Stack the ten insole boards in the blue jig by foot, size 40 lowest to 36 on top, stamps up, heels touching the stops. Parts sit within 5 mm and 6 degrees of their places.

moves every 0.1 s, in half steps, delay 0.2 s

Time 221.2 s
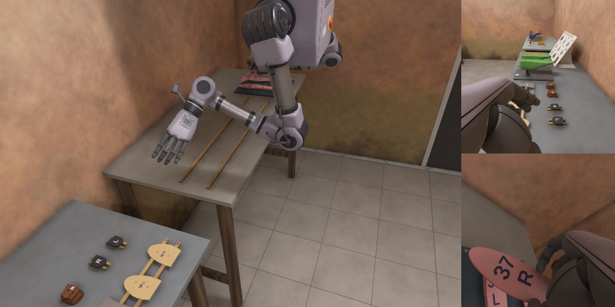C536 R521674681515593535463473589021t516521608i523571610m505544569r489541561l473539555e599632610 L433643466439579504513505599096t515512623i526395624m505394625r484394622l460398603e536645474

R515518544487536511500
R515518544488534512500
R516520543490536513500
R518520544489536514500
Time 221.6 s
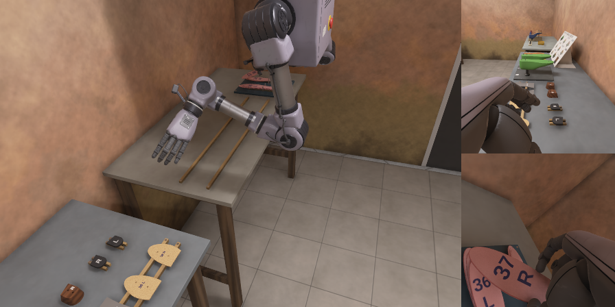C536 R524678689515597522488480597021t516521608i523571610m505544569r489541561l473539555e593631618 L433643466439579504513505599096t515512623i526395624m505394625r484394622l460398603e536645474

R518520544489536514500
R518518544492536514500
R517520541493534515500
R516520543493534515500
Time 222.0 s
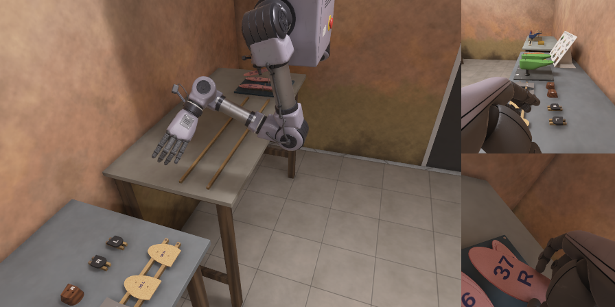C536 R528683698509599511516488598021t516521608i523571610m505544569r489541561l473539555e589630624 L433643466439579504513505599096t515512623i526395624m505394625r484394622l460398603e536645474

R518520544495534516500
R516518540495534516500
R514518532496528514500
R510518522498520511500
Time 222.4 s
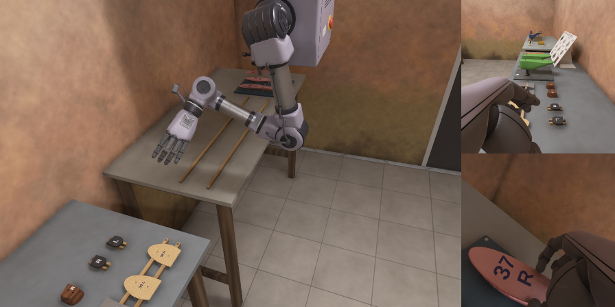C536 R530686705500600506538494592021t516521608i523571610m505544569r489541561l473539555e586628628 L433643466439579504513505599096t515512623i526395624m505394625r484394622l460398603e536645474

R505522510500510504500
R503526502
R500528500
R500530500
